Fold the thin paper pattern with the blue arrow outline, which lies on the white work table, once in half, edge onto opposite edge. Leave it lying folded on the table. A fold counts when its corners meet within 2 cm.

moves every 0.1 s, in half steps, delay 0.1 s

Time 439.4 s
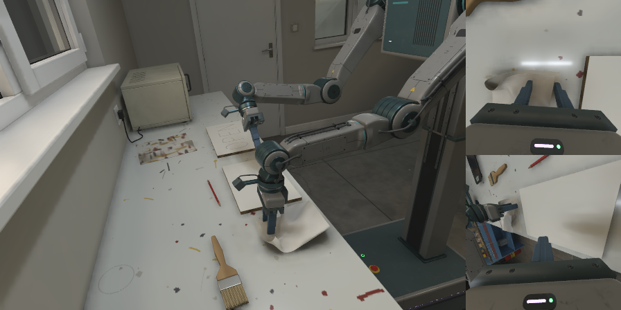C527 R511614481517571431484571569000e588586547 L509640413490599497486501599044e601577440

R535540401461502491500
R526532422469502494500
R520526444477500495500
R513516466485500497500
hold
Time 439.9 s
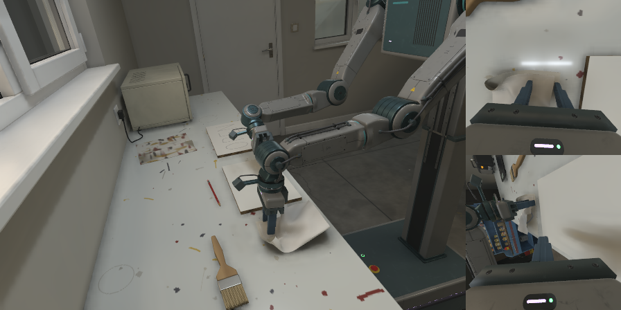C527 R516622464520552417488585551000e590586543 L509640413490599497486501599044e601577440

hold
hold
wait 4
R502496499
hold
hold
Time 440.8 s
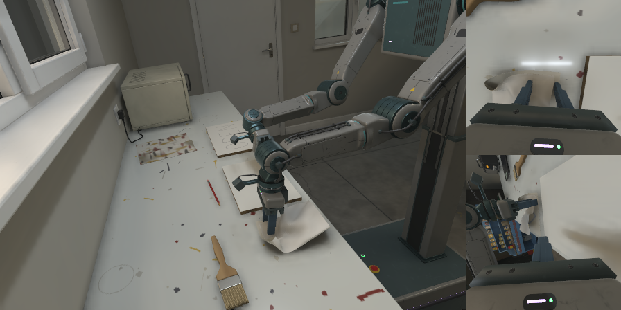C527 R517622462520550416489587549000e590587543 L509640413490599497486501599044e601577440

hold
R501498502500500500540
R501498502500500500540
R501498502500500500540
R501498502500500500540
R500498500500500500540
R502498499500500500540
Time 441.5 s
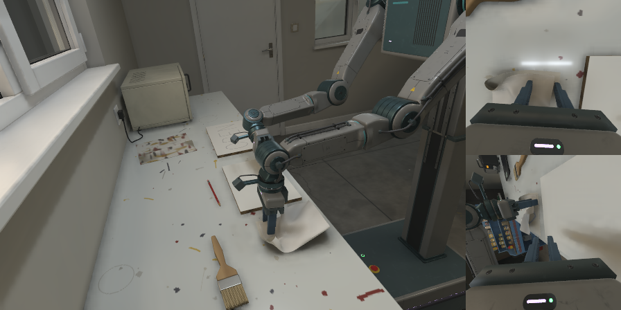C527 R517622462520550416489587549027e590587543 L509640413490599497486501599044e601577440

R502498499500500500538
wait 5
L504504500
L504500500
L504494500
L503490501
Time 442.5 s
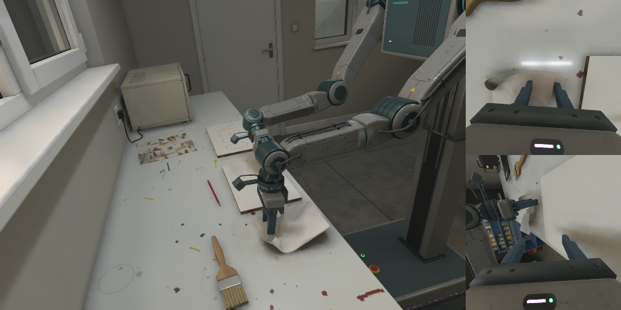C527 R517622462520550416489587549076e590587543 L509640413490599497486501599044e601577440

L503486501
L503484501
hold
hold
hold
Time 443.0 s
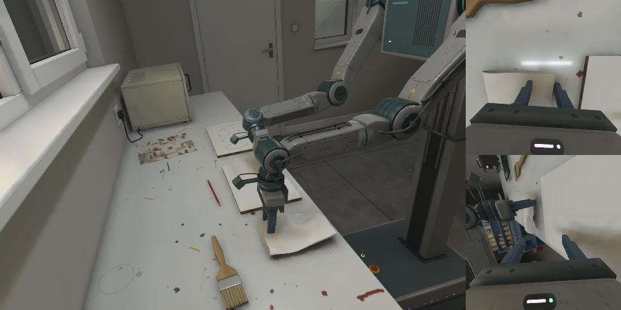C527 R517622462520550416489587549076e590587543 L509638413490599497486501599044e601577439

hold
hold
L502496504
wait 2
L500492504
L500488504
L501482506
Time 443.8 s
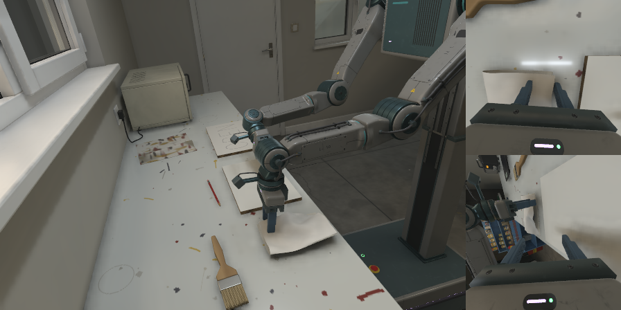C527 R517622462520550416489587549076e590587543 L509638413490599497486501599044e601577440

L503478505
L503478505
L502480504
L502486504
hold
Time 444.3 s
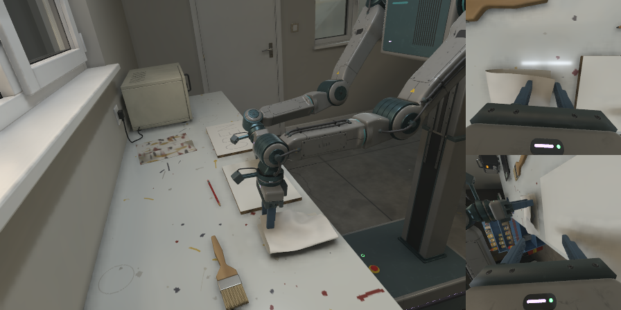C527 R517622462520550416489587549076e590587543 L508635414490599497486501599044e601577440

hold
hold
L502484504
L503470505500500500506
L504448507
L507430510500500500530
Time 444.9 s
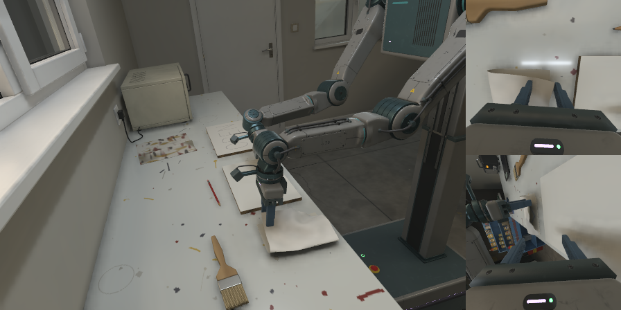C527 R517622462520550416489587549076e590587543 L508633414490599497486501599044e601577440

L517420507
L531418503500500500530
L552430495
L564444488500500500513
L563464486
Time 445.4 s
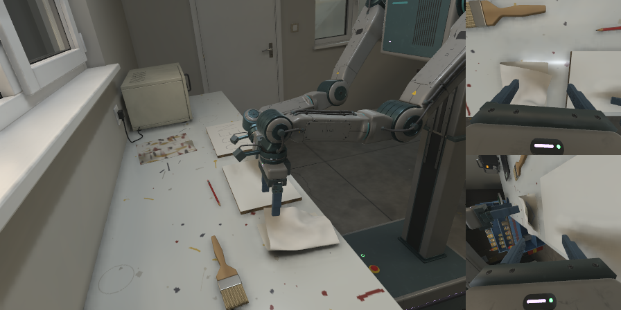C527 R517622462520550416489587549076e590587543 L513617414490599497486501599108e606582439

L553478489
L536490494
L520494498
hold
hold
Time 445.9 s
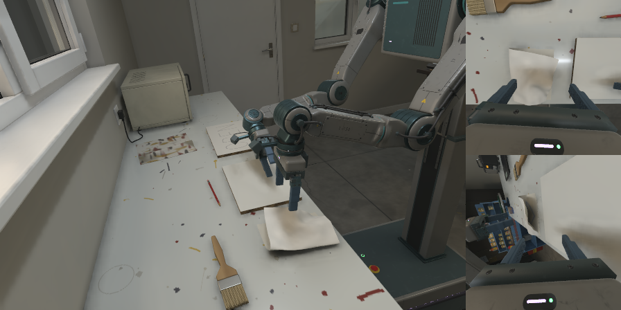C527 R517622462520550416489587549076e590587543 L522614412490599498486501599108e611586437

hold
hold
L509498484504498503500
L516500462510498506500
L525506432516496512500
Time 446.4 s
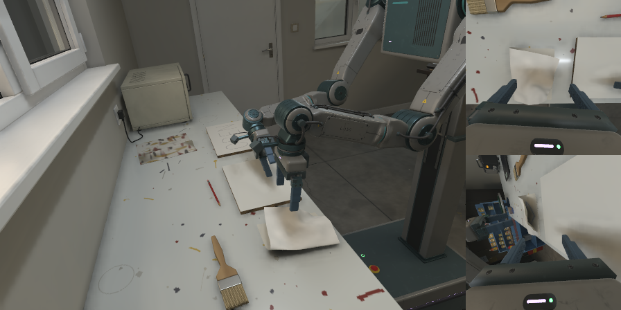C527 R517622462520550416489587549076e590587543 L522614411489599499486500599108e611586437

R503498501 L531508410521494514500
L538512398525492516500
L539512392526490518500
L539514392526490518500
L539516392526490518500
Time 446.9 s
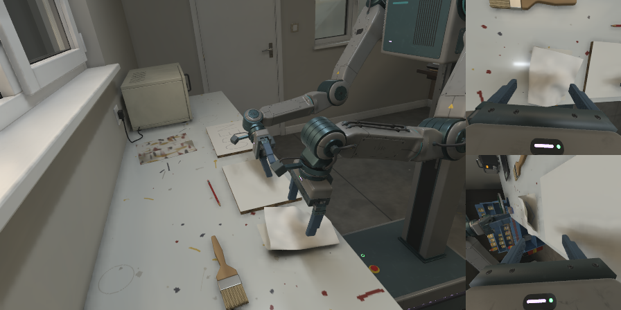C527 R517622462520550416489587549076e590587543 L528617392479597513482484597108e620585420

L539520395526492518500
L537520396526492518500
L534520404523492517500
L531518415519492515500
L526516434516494512500
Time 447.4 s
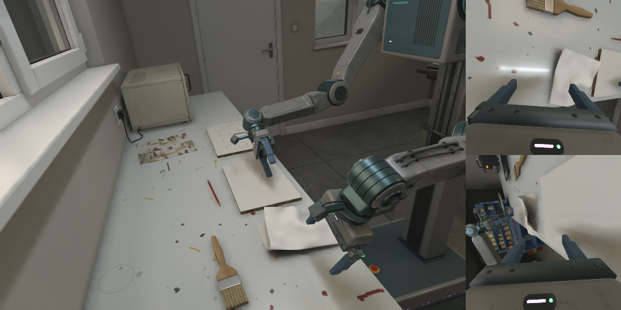C527 R517622462520550416489587549076e590587543 L536622370467590529480463591108e632579400

L519510451511494508500
L513506473507496505500
L507500487
hold
R502496504 L503496501
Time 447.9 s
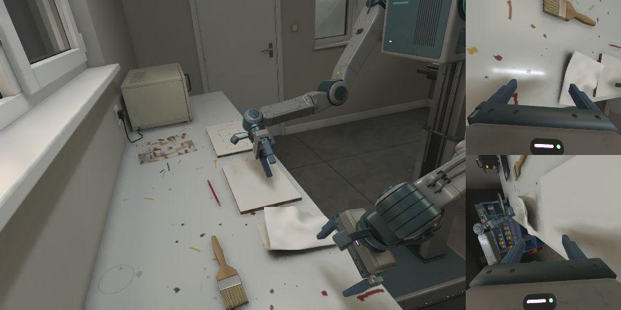C527 R517622462520550416489587549076e590587543 L538624363462587533479457588108e633576397

hold
hold
L499500503491504496500
L495504503485506492500
L491508505476510486500
L489512506470512482500
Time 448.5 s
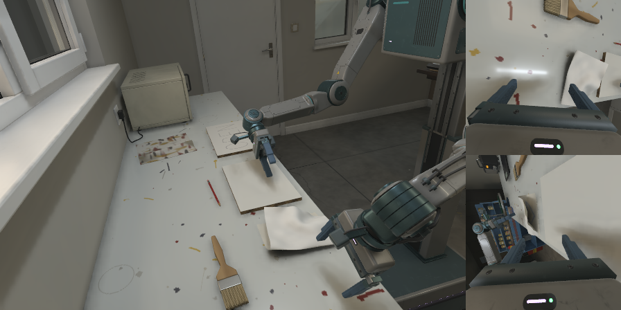C527 R517622462520550416489587549076e590587543 L538625363465589530480462590108e632576397

L488516507465512478500
L486520508463512477500
L489526508462508475500
L490528510463506474500
L491536516463504474500
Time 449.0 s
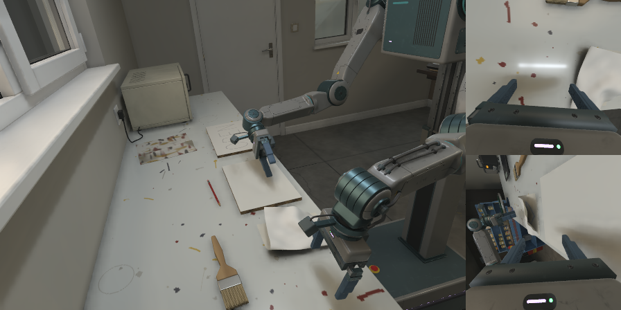C527 R517622462520550416489587549076e590587543 L535630364481598509483488598108e624577404

L490538524467504477500
L490534537473502483500
L490526549
L489516560491500496500
L491506567
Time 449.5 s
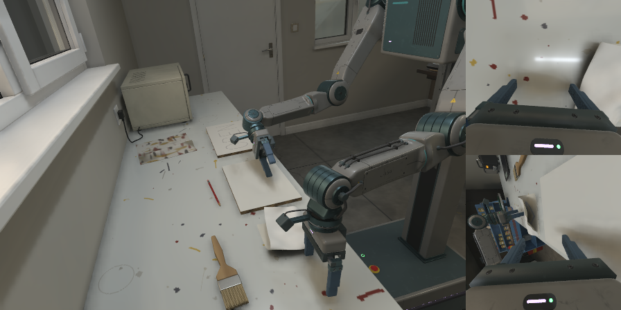C527 R517622462520550416489587549076e590587543 L532637370494599491485508599108e617579415

L493500563
L495498557
L494496544
L496498534
L500498521
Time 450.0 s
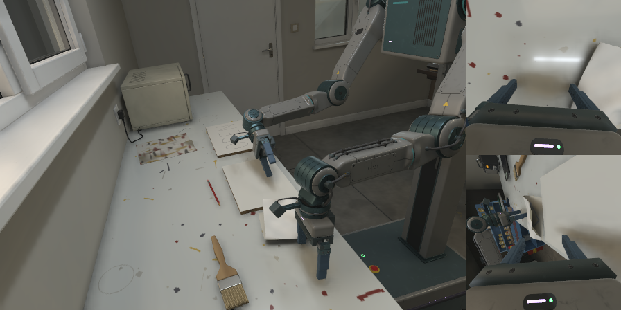C527 R517622462520550416489587549076e590587543 L530638381494599490485509598108e617584422

hold
hold
hold
hold
hold
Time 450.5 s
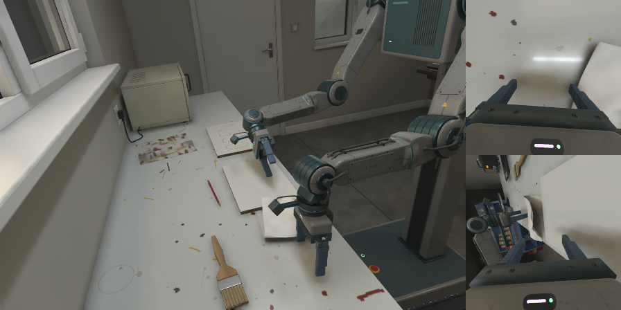C527 R517622462520550416489587549076e590587543 L530638382494599490485509598108e617585423

L509494500
L520494498500502500500
L533494498499504498500
L544496501500506500500
L543496508
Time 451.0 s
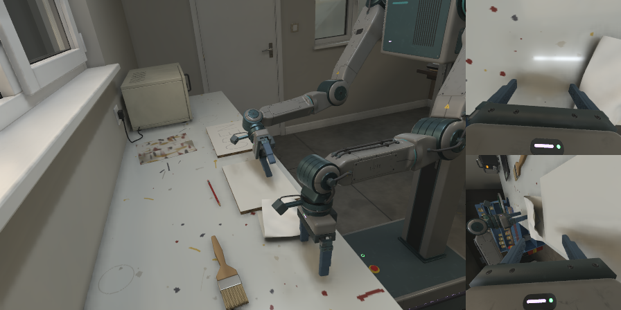C527 R517622462520550416489587549076e590587543 L533638382494599490486509599108e620586422

L537496514
L527496520500500500500
L518498520499498498500
L512496523497496499500
L510492522495494498500
